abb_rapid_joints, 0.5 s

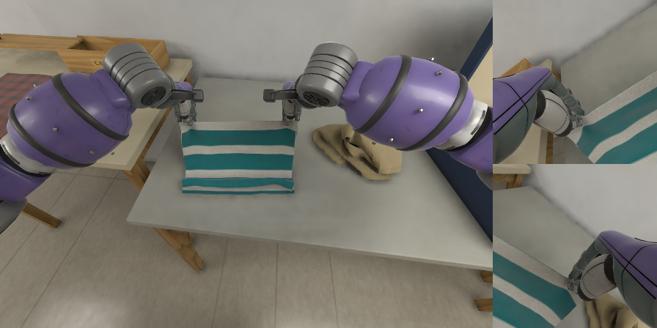R joints 97 39 -72 108 37 -81 66, 583 -104 166, 9 0 -100, 100 0 9, 0, tips 15 44 122, 18 58 125, 4 56 124, -13 53 122. L joints 82 40 -52 110 33 -85 52, 583 146 166, 9 0 -100, -100 0 -9, 0, tips 15 -43 123, 22 -55 126, 4 -53 124, -13 -48 122. Torso joints 398. Base. Head 0 52. Camera 172 0 510, 61 0 -79, 0 -100 0
T_ROB_R: MoveAbsJ [97.4,38.9,-71.9,108.4,37.0,-81.1,65.8], vmax, fine, tool0;
T_ROB_R: g_MoveTo 0.0;
T_ROB_R: Set_thumb [14.8,43.6,122.1];
T_ROB_R: Set_index [17.8,58.1,124.9];
T_ROB_R: Set_middle [3.9,55.8,123.8];
T_ROB_R: Set_ring [-12.7,52.6,121.6];
T_ROB_L: MoveAbsJ [82.1,39.7,-51.6,109.7,32.7,-84.6,51.9], vmax, fine, tool0;
T_ROB_L: g_MoveTo 0.0;
T_ROB_L: Set_thumb [14.8,-43.2,122.6];
T_ROB_L: Set_index [22.5,-55.1,126.3];
T_ROB_L: Set_middle [3.9,-53.2,124.3];
T_ROB_L: Set_ring [-12.6,-48.1,121.6];
Set_torso [398.0];
Set_base [0.0,0.0,0.0];
Set_head [0.0,52.1];

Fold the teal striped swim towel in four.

T_ROB_R: MoveAbsJ [99.2,42.2,-69.7,119.9,38.7,-88.6,69.9], vmax, fine, tool0;
T_ROB_R: Set_thumb [19.3,69.0,108.6];
T_ROB_R: Set_index [19.4,39.1,117.0];
T_ROB_R: Set_middle [4.7,49.8,121.2];
T_ROB_R: Set_ring [-12.7,53.1,121.6];
T_ROB_L: MoveAbsJ [82.7,42.9,-48.7,121.1,35.0,-92.4,55.5], vmax, fine, tool0;
T_ROB_L: Set_thumb [19.3,-70.7,107.9];
T_ROB_L: Set_index [19.3,-33.5,116.1];
T_ROB_L: Set_middle [4.7,-45.4,120.4];
Set_head [0.0,52.0];
